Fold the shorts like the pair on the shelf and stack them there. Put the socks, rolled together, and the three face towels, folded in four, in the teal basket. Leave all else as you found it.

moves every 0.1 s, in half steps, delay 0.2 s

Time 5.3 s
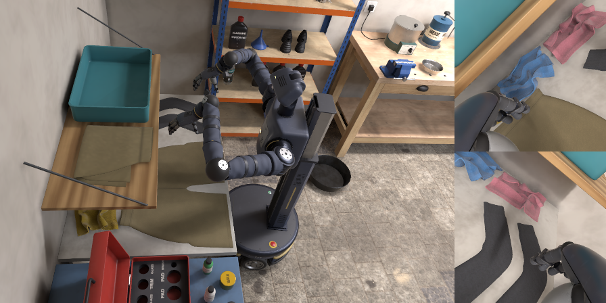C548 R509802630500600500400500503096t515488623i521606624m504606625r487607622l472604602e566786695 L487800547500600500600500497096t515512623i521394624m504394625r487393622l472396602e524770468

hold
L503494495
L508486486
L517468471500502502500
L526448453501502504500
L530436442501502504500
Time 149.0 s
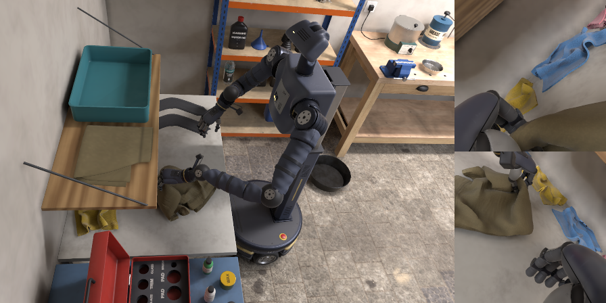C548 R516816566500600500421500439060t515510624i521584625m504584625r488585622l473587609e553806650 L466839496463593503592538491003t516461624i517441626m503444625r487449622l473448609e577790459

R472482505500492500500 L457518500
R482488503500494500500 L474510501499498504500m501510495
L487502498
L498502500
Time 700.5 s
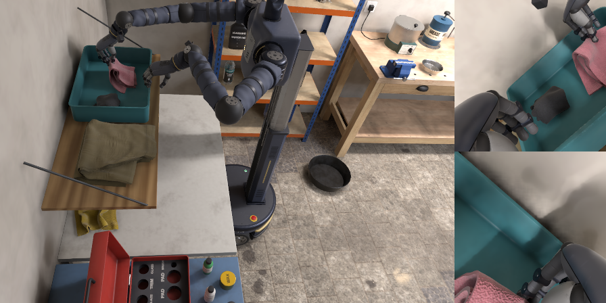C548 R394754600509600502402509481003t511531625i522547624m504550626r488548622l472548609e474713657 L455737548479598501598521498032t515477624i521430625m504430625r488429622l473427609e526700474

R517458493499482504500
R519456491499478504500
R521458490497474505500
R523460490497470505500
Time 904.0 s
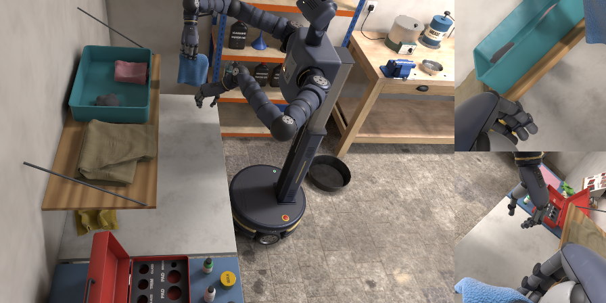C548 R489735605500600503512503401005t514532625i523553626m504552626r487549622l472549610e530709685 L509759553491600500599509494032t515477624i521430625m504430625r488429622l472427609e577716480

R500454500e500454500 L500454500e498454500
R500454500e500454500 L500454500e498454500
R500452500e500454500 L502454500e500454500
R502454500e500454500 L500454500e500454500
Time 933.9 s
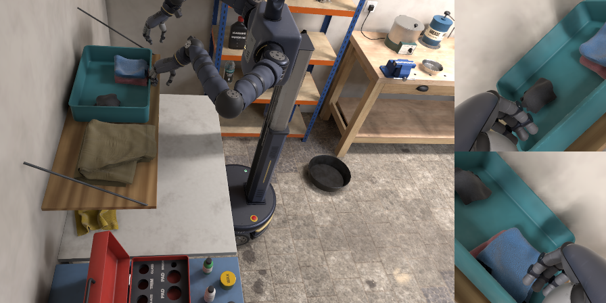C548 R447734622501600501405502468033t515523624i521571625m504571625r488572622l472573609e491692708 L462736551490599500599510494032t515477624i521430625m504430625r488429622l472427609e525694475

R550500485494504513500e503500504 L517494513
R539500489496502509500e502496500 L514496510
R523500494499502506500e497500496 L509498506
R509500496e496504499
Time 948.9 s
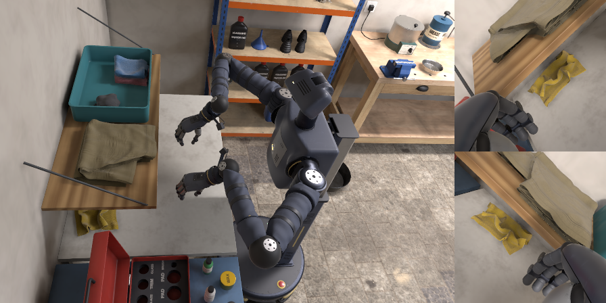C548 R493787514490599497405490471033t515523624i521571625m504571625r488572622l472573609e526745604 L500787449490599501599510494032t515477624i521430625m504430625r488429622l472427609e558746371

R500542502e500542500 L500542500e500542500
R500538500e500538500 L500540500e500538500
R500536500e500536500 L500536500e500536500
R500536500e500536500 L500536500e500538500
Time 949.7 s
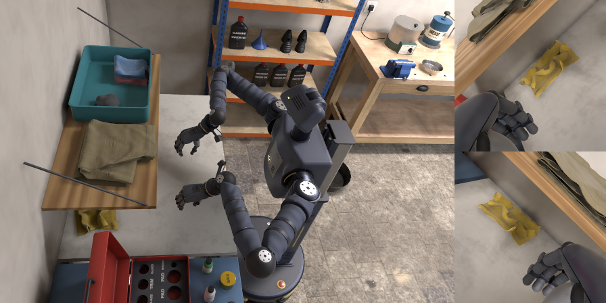C548 R492803514490599497405490471033t515523624i521571625m504571625r488572622l472573609e526761604 L500803449490599501599510494032t515477624i521430625m504430625r488429622l472427609e558762371

R500534500e500534500 L500534500e500534500
R500538500e500536500 L500536500e500536500
R500536500e500536500 L500536500e500536500
R500534500e500534500 L500534500e500536500
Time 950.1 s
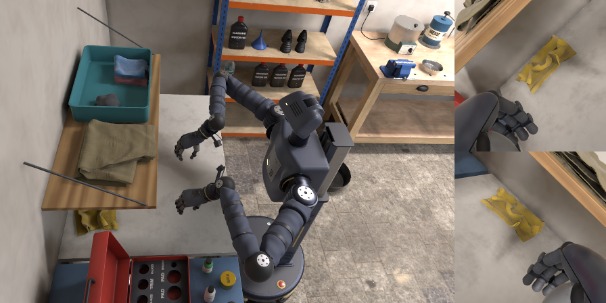C548 R493812514490599497405490471033t515523624i521571625m504571625r488572622l472573609e526768604 L500812449490599501599510494032t515477624i521430625m504430625r488429622l472427609e558769371

R500532500e500534500 L500534500e500534500
R500534500e500536500 L500536500e500534500
R500536500e500536500 L500534500e500536500
R500536500e500536500 L500534502e500536500
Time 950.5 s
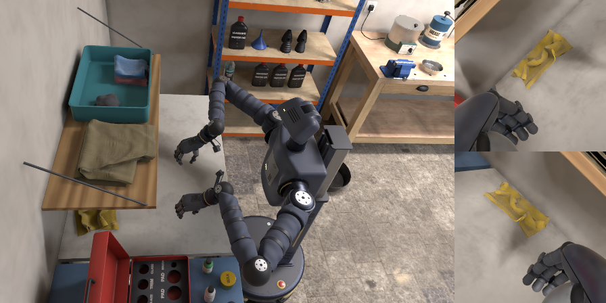C548 R492818514490599497405490471033t515523624i521571625m504571625r488572622l472573609e526776604 L500818449490599501599510494032t515477624i521430625m504430625r488429622l472427609e558777371

R500536500e500538500 L500536502e500538500
R500534500e500540500 L500536500e500540500
R500530500e500534500 L500530500e500536500
R500524500e500526500 L500524500e500526500
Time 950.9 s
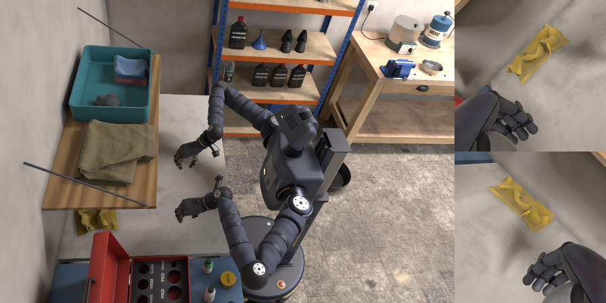C548 R492826514490599497405490471033t515523624i521571625m504571625r488572622l472573609e526784604 L500826449490599501599510494032t515477624i521430625m504430625r488429622l472427609e558785371

R502518502e500518500 L500516500e502516500
R502510502 L502510500e500508502
L502504500e500506500
Le500500500
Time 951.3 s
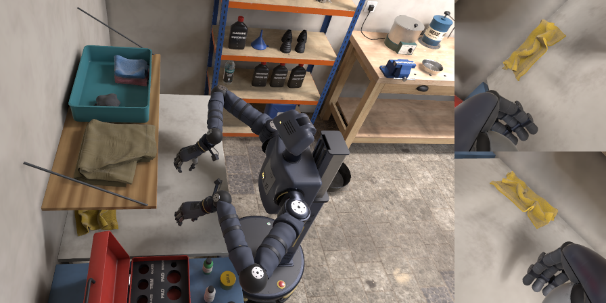C548 R493831514490599497405490471033t515523624i521571625m504571625r488572622l472573609e526788604 L500831449490599501599510494032t515477624i521430625m504430625r488429622l472427609e558789371

hold
hold
hold
B503500500
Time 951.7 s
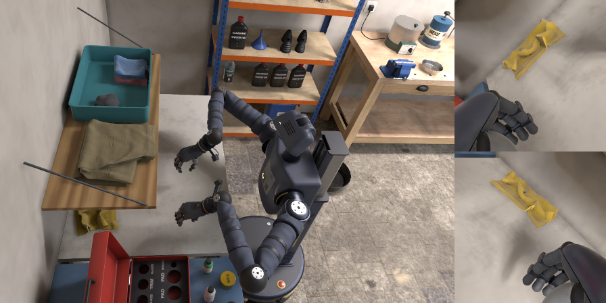C548 R493830514490599497405490471033t515523624i521571625m504571625r488572622l472573609e526788604 L500831449490599501599510494032t515477624i521430625m504430625r488429622l472427609e558789371

B514500500
B529500500
B542500502
B545500503
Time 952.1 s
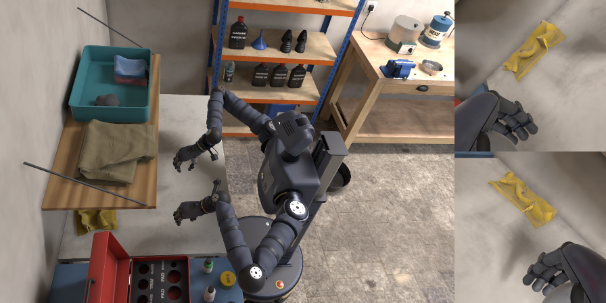C548 R488830514490599497405489472033t515523624i521571625m504571625r488572622l472573609e521788604 L495830449489599501599511494032t515477624i521430625m504430625r488429622l472427609e552789371

B538500503
R504498499 B522500503
hold
hold
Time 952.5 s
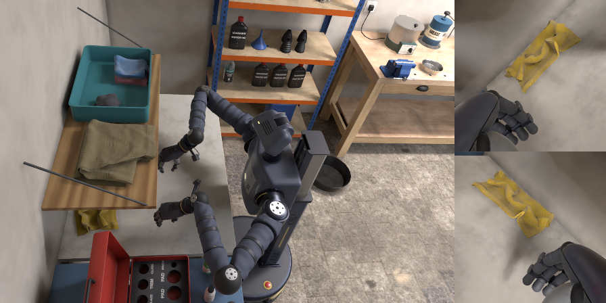C548 R470831512491600497405491471033t515523624i521571625m504571625r488572622l472573609e505788602 L478831447490600501599510494032t515477624i521430625m504430625r488429622l472427609e537789369

hold
hold
hold
hold
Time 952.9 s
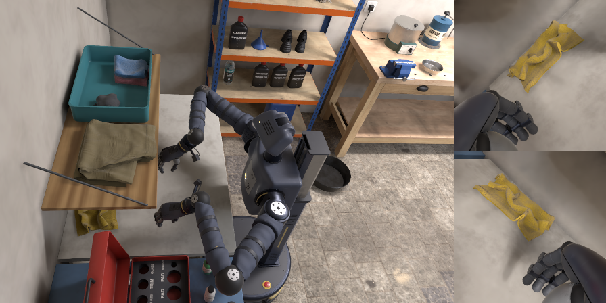C548 R471831511490599497405490471033t515523624i521571625m504571625r488572622l472573609e504788601 L479831447490599501599510495032t515477624i521430625m504430625r488429622l472427609e538789369

hold
hold
hold
R494502499 L494502499i500499500
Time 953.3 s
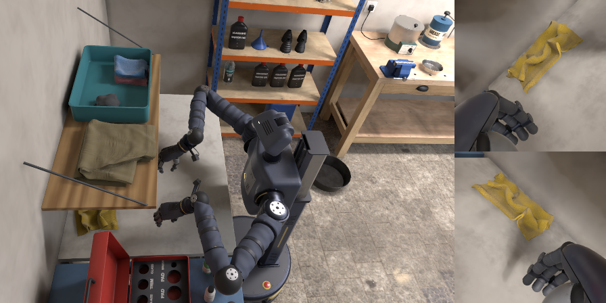C548 R472831512490599497405490471033t515523624i521571625m504571625r488572622l472573609e505788602 L479831447490599501599510494032t515477624i521430625m504430625r488429622l472427609e537789369

R489504496498500502500 L487504498500502502500
R478510492499502506500 L477510498501502506500
R468514490499502508500 L467514496501504508500
R463514488497502509500 L463514497499504508500
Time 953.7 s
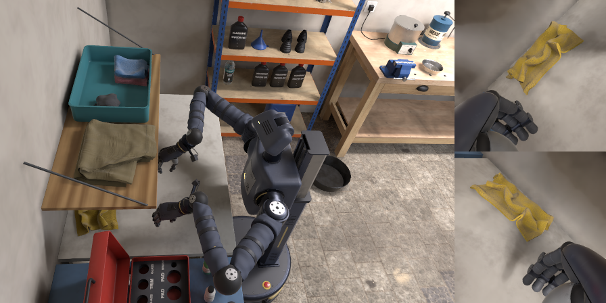C548 R469832511488599496405488472033t515523624i521571625m504571625r488572622l472573609e504789601 L476832447488599501599512493032t515477624i521429625m504430625r488429622l472427609e537790369

R463514488497502507500 L463514497499504508500
R463516488497502509500 L463514497501504508500
R463516488497502509500 L462516495501504508500
R463516488497502509500 L462514495502504510500
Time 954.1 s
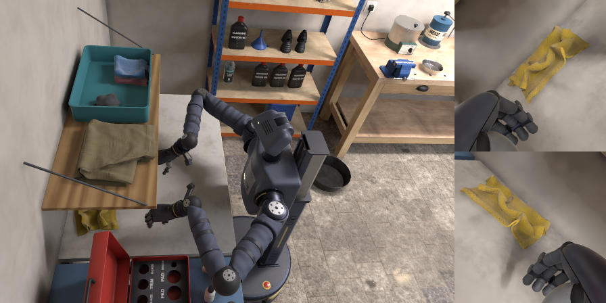C548 R461835508483598495405482473033t515523624i521571625m504571625r488572622l472573609e502792598 L468835446483598502598518490032t515477624i521429625m504430625r488429622l472427609e536793369

R465514488497502509500 L465514496502504510500
R474510490e492506487 L473510497
R485506495499502504500e494500491 L484506499499502504500
R493502497 L492502499
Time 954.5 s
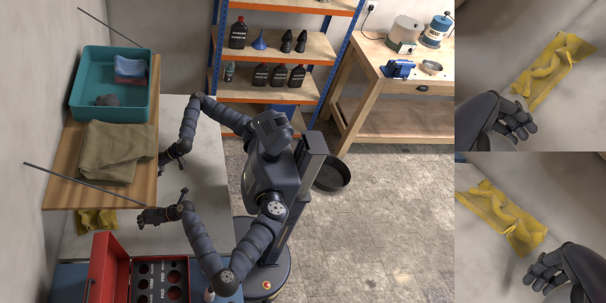C548 R453838506478597494406477475033t515523624i521571625m504571625r488572622l472573609e500795595 L461838445477597503597523488032t515477624i521429625m504430625r488429622l472427609e536796369

hold
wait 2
R496500499 L498500500
R489502498 L492502499
R481504493500502500500 L484504499502502500500
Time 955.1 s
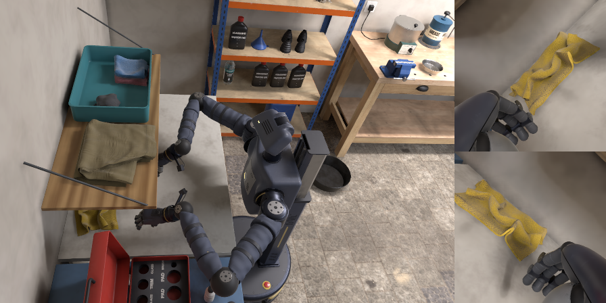C548 R452838505477597494406476476033t515523624i521571625m504571625r488572622l472573609e499795595 L459838445476597503596524487032t515477624i521429625m504430625r488429622l472427609e535796370

R472506489 L477506498502504502500
R467508488500502502500 L475506498500504502500
R467508488500502502500 L473506499500504502500
R467506488498504502500 L473506499500504502500
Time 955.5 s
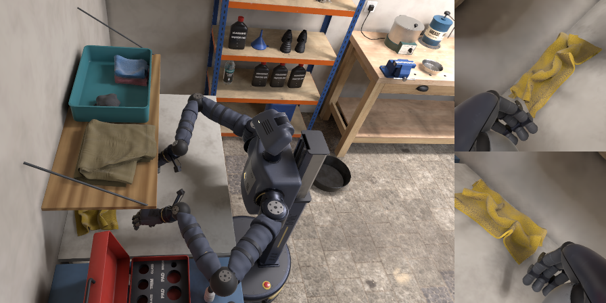C548 R447839504477597494406476477033t515523624i521571625m504571625r488572622l472573609e497796592 L456839445475597504596525486032t515477624i521429625m504430625r488429622l472427609e534797370

R467504488 L475506496500504502500e494496503
R467506488500502502500e488496480 L475506496500504502500
R467506488500502502500 L473504499500504502500
R467506488498504502500 L473504499500504502500
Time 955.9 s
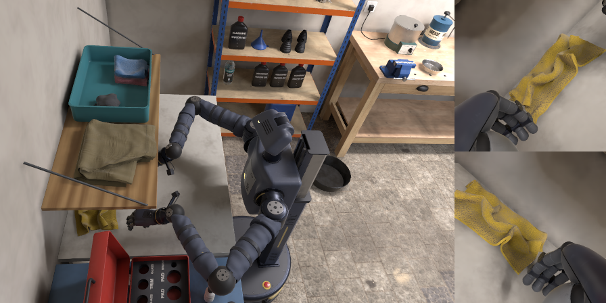C548 R440841501475597494406475479033t515523624i521571625m504571625r488572622l472573609e495797587 L450841444474597505595526483032t515477624i521429625m504430625r488429622l472427609e533797372

R467508488 L475504498500504502500
R467506488500502502500 L475506496500504502500
R469504487500502502500 L475506496
R478504490 L481506497500502500500
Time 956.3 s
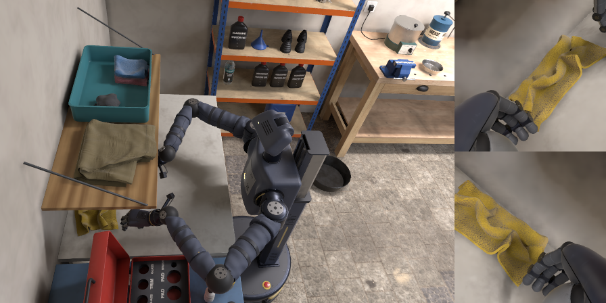C548 R433842498474596494405474481033t515523624i521571625m504571625r488572622l472573609e493798583 L444841444474596506594527480032t515477624i521429625m504430625r488429622l472427609e531798373

R487504494 L488502500500502500500
R494502499
R498500500500502502500
hold
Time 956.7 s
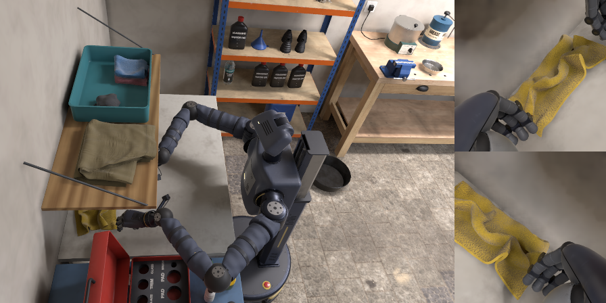C548 R429843496474596495406473481033t515523624i521571625m504571625r488572622l472573609e492798580 L441843443474596506594527478032t515477624i521429625m504430625r488429622l472427609e530798374

hold
hold
R496500501
R491500497500502500500
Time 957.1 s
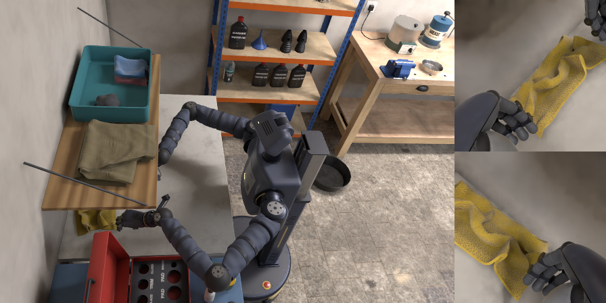C548 R429843496473596495406472482033t515523624i521571625m504571625r488572622l472573609e492798580 L441842443473596506594527478032t515477624i521429625m504430625r488429622l472427609e530798374

R489500496498504500500
R489500496500504498500
R489500498500504498500
R489500498 L500500500
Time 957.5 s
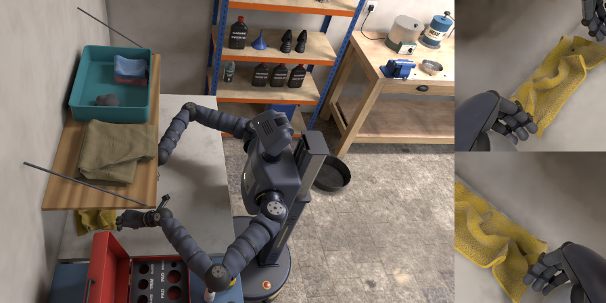C548 R426843496473596495405473484033t515523624i521571625m504571625r488572622l472573609e491799578 L441842443473596506594527479032t515477624i521429625m504430625r488429622l472427609e530798374

R489502498500504500500
R489500498500504500500
R489500496500504500500
R489502498
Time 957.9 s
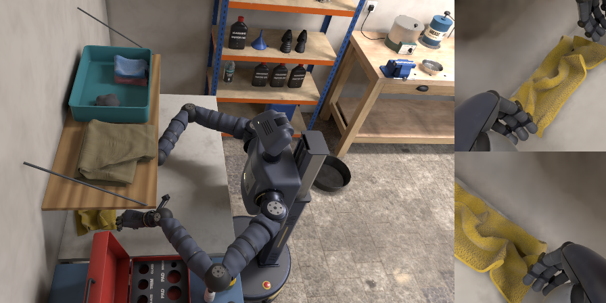C548 R424843495474596496405473487033t515523624i521571625m504571625r488572622l472573609e490799576 L441842443473596506594527479032t515477624i521429625m504430625r488429622l472427609e530798374

R489504498500504498500
R489502498
R489502498500502498500e496492489
R489502498500502498500
